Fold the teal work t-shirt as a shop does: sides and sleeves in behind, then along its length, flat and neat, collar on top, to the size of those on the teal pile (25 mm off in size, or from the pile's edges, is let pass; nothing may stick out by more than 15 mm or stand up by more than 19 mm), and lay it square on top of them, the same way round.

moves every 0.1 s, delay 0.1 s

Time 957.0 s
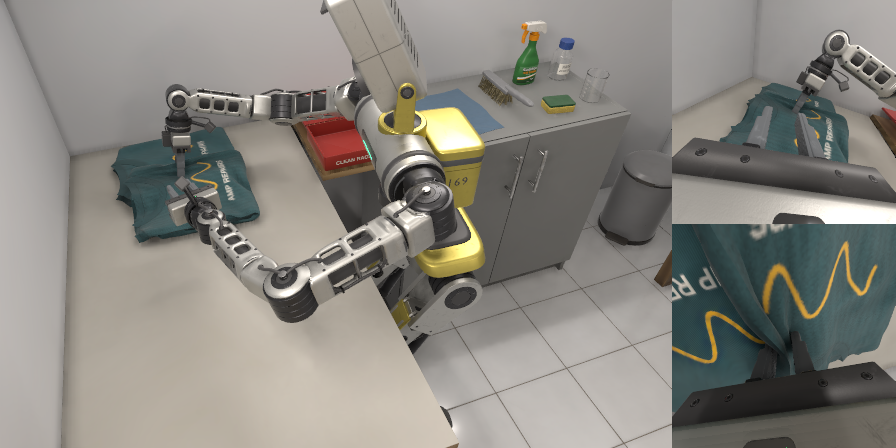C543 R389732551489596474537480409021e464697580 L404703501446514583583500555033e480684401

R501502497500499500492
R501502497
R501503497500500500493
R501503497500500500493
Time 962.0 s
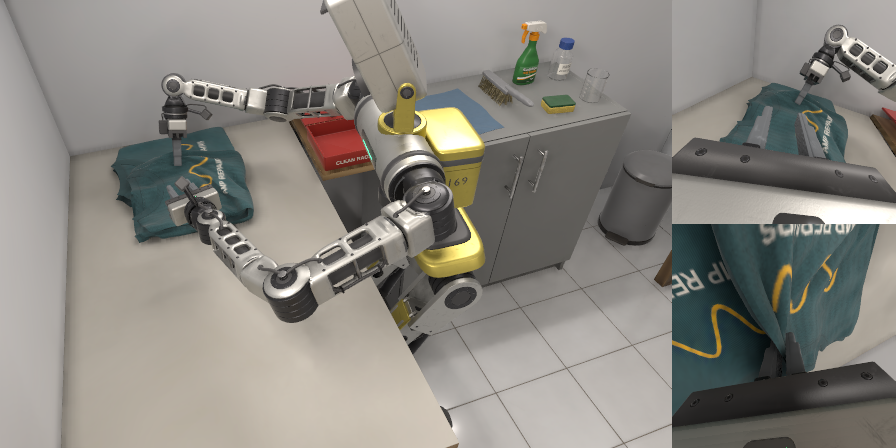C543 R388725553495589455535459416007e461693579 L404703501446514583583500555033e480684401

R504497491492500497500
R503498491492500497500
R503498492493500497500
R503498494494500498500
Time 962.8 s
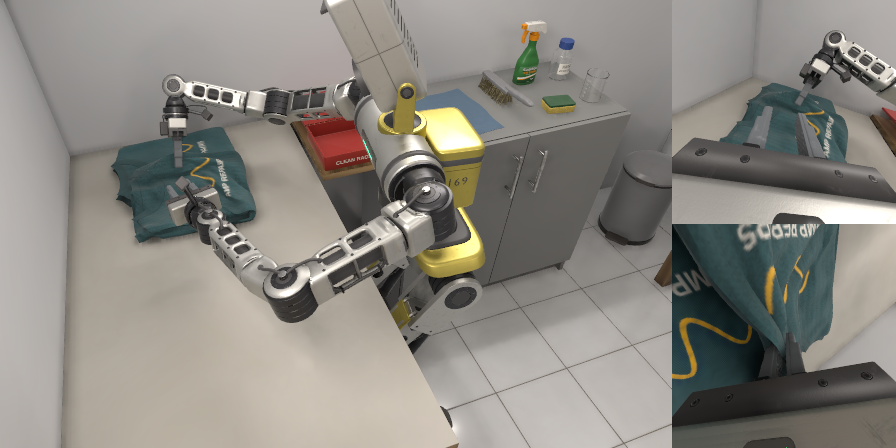C543 R390724548500581441532445423007e461694577 L404703501446514583583500555033e480684401

hold
hold
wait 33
R500500499501500500500
R501500497502500501500
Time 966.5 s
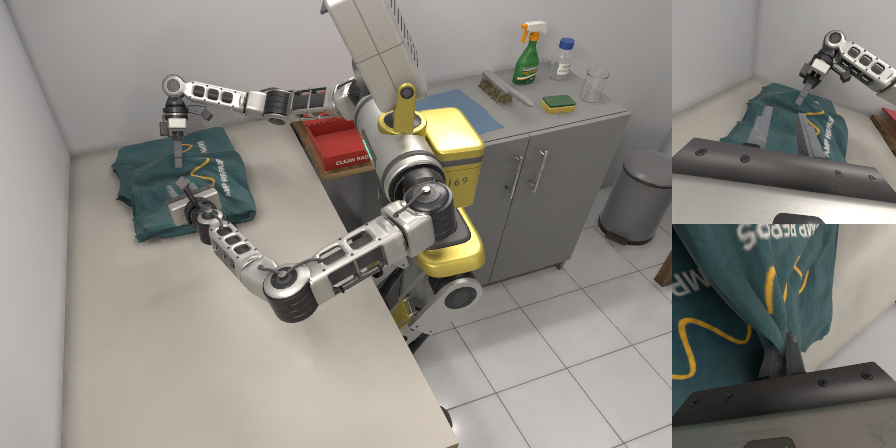C543 R390724547500582442532445423007e461694577 L404703501446514583583500555033e480684401

R502500495503500502500
R502501495505500502500
R502501494507500502500
R503500492508500503500
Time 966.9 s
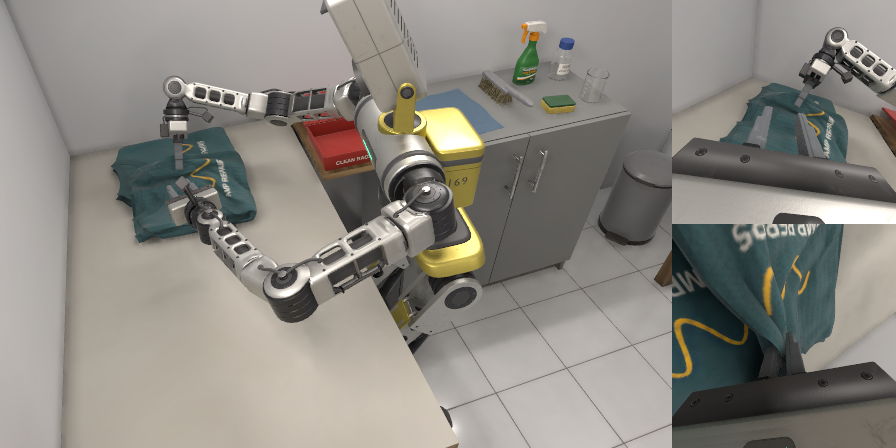C543 R391724545498586448534452419007e462696578 L404703501446514583583500555033e480684401

R503501492508500503500
R503502493509500503500
R502502493510500503500
R502502493509500503500
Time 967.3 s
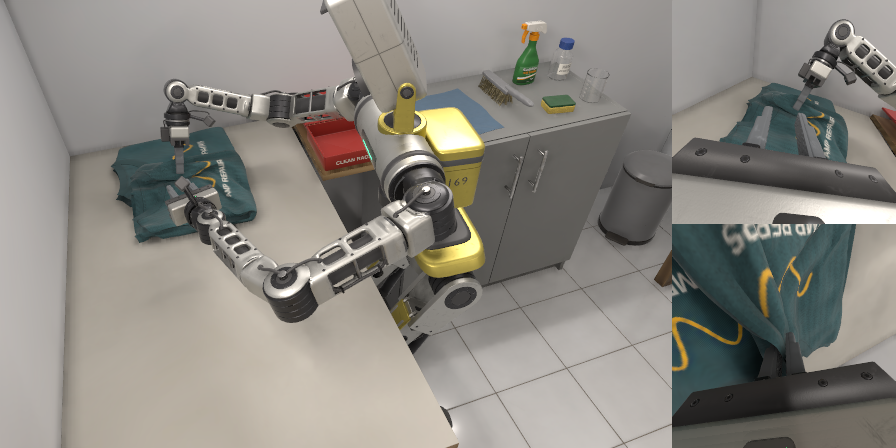C543 R392725542493592461536466413007e463698578 L404703501446514583583500555033e480684401

R502501494508500503500
R502501496507500503500
R501501497506500502500
R501501498504500501500
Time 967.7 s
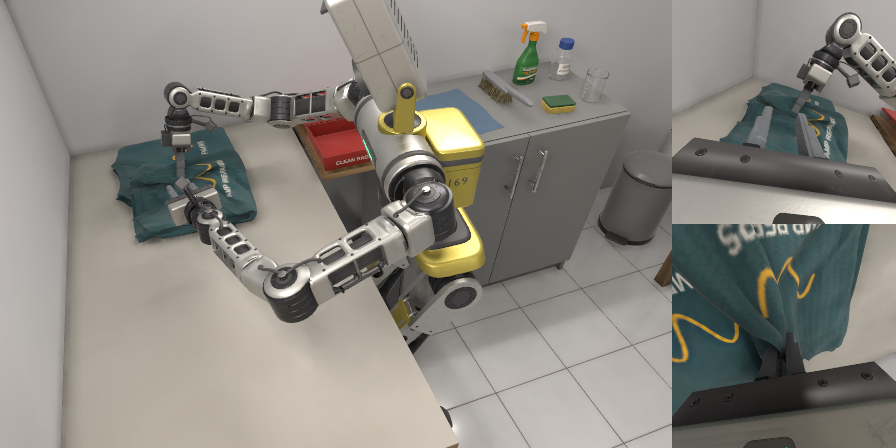C543 R393725540489595472537477410007e463698577 L404703501446514583583500555033e480684401

R500500499502500501500
R500501500
hold
hold
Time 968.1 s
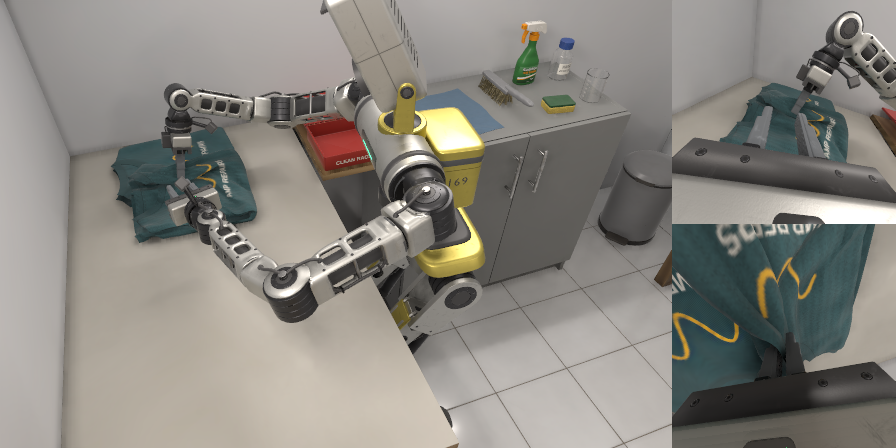C543 R393726539489596473537479409007e463698577 L404703501446514583583500555033e480684401

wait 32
R500500501500500500508
R499500502500500500517
R499499503
R499499503500500500508
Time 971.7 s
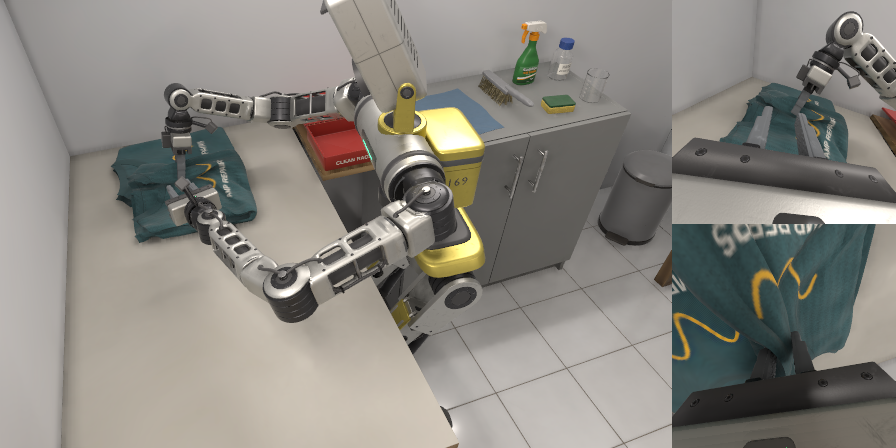C543 R393726540489596473537479410024e463698577 L404703501446514583583500555033e480684401

R499498503
R499498502
R499497501
R499497501
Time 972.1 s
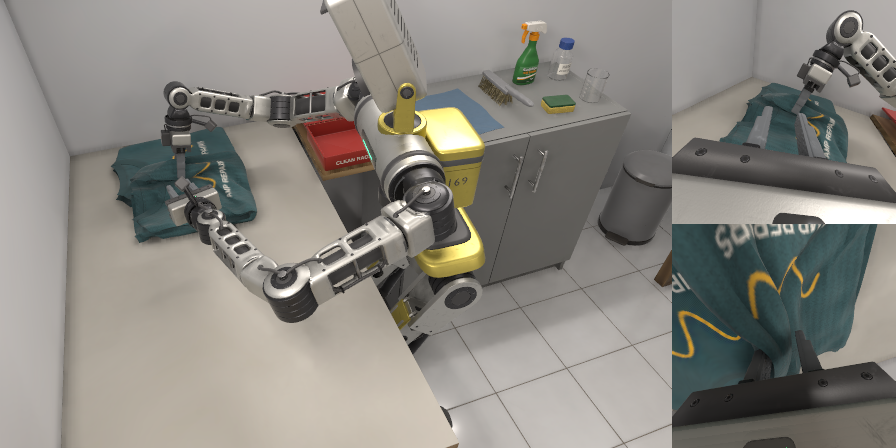C543 R393725541489596473537479410032e462697578 L404703501446514583583500555033e480684401

R500495501
R500492501499500500503
R499489503498500499500
R498488505497500499500
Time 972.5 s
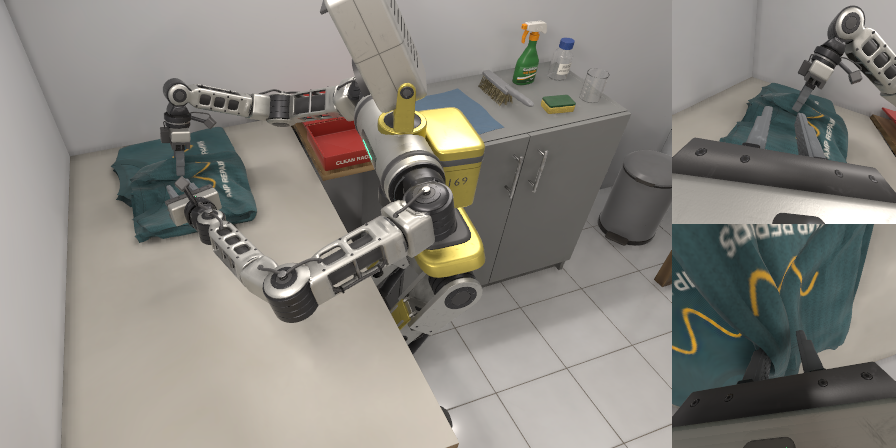C543 R392722541489595472537478410035e462696578 L404703501446514583583500555033e480684401

R497486507496500499500
R496486510495500498500
R495487513494500497500
R494490516493500497504
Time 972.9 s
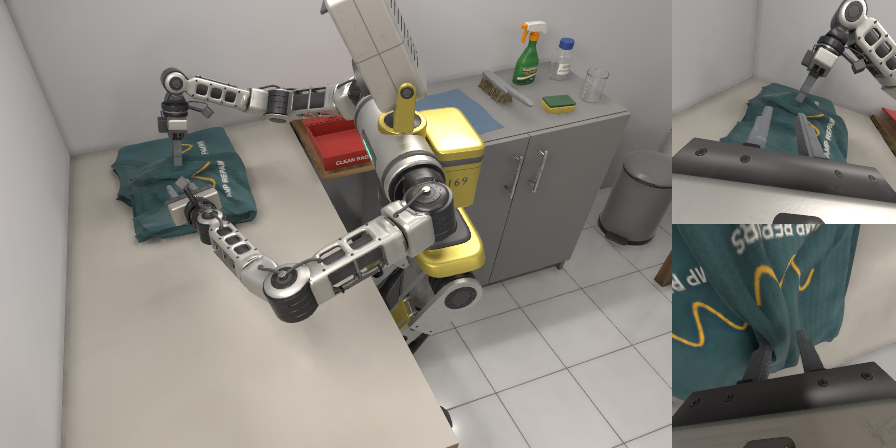C543 R391716545491594466536471411035e460692578 L404703501446514583583500555033e480684401

R493494518492500498500
R493499518492500498500
R492502518493500497500
R492504518494500497500
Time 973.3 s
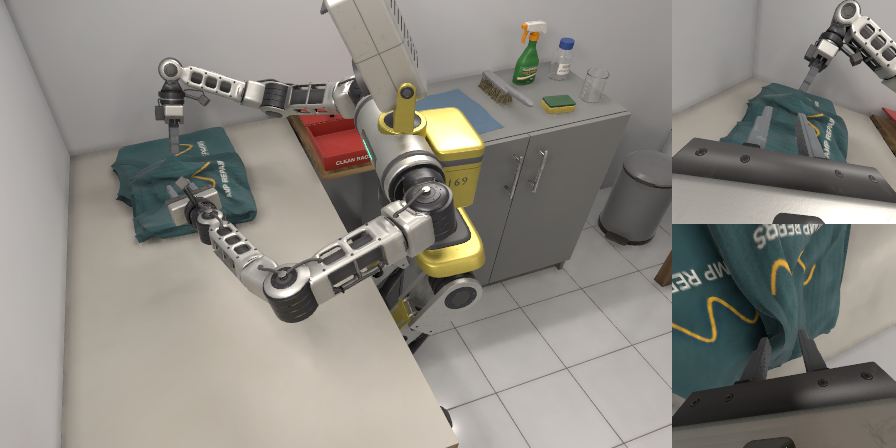C543 R388714553495589455535459416039e458687578 L404703501446514583583500555033e480684401

R493506517494500498500
R493508516495500499500
R494508513496500499500
R494507510497500499500
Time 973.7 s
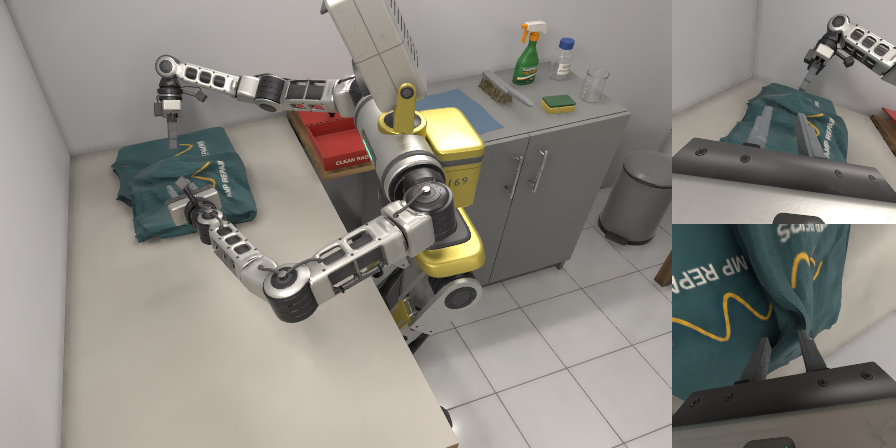C543 R385717561498585447534451420039e455681575 L404703501446514583583500555033e480684401

R495506508498500499500
R498505506e491472484
R501503504500500499500e498488494
R502502503e502504503
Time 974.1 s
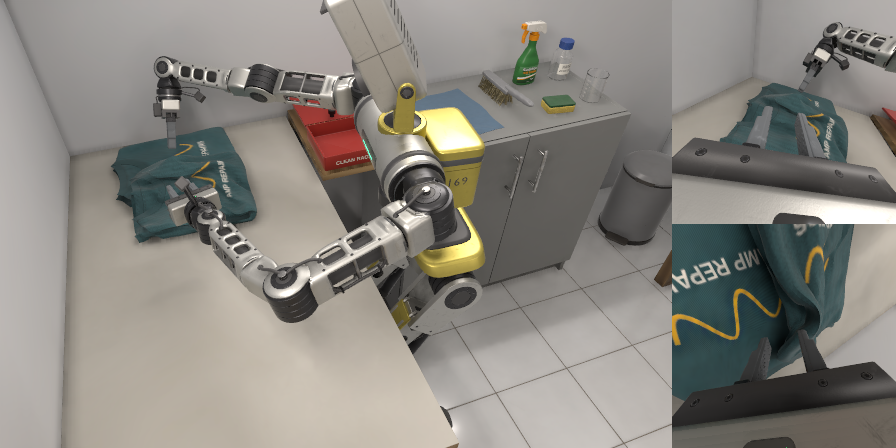C543 R383719563499583444534448422039e452671570 L404703501446514583583500555033e480684401

Re502507505
hold
hold
hold
